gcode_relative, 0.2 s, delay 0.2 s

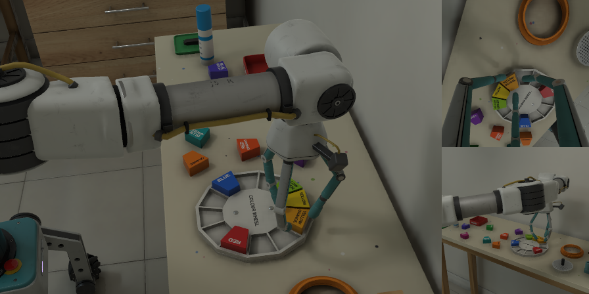R 667 -437 824, -1 0 -100, -99 12 1, 44, tips 0 -31 199, 20 12 198, -26 16 199. Camera 459 -1030 1513, 13 75 -65, 97 -22 -6

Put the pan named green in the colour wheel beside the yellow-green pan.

G91 G1 X6.6 Y43.5 Z6.1 A-0.2 B-0.1 C-11.2 S53.9
